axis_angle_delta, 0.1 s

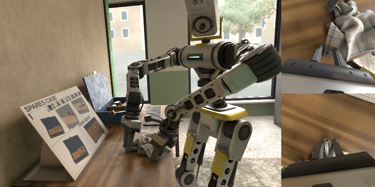R 511 48 23, 25 8 -97, 5 -100 -7, 31. L 433 166 16, 21 -37 -90, -88 -48 0, 36. Base. Camera 750 790 403, -38 -90 -19, -91 40 -6

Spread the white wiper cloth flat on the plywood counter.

right position: 0.0 0.0 0.0; rotation: 0.25 0.97 -0.04 0.1
left position: 0.0 0.0 -0.4; rotation: 0.98 0.13 0.14 0.2; gripper: 3.6
base: 0.0 0.0 0.0
